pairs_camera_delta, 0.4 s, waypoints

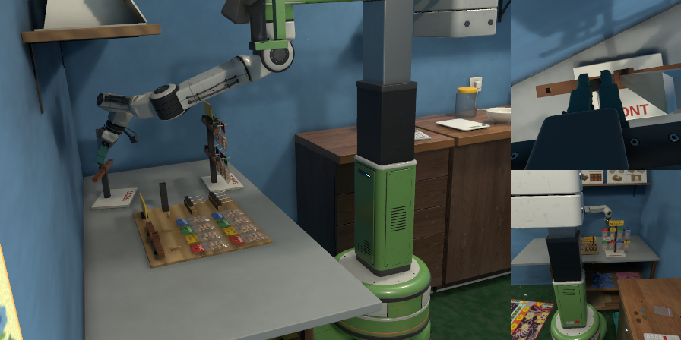R -591 -43 1895, -47 86 22, -5 -28 96, 13. Base. Camera 1459, -6 -96 -29

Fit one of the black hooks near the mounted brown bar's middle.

position x=+0 y=+13 z=+3 grip=-5 | base forward=+0 left=+0 turn_left=+0.0
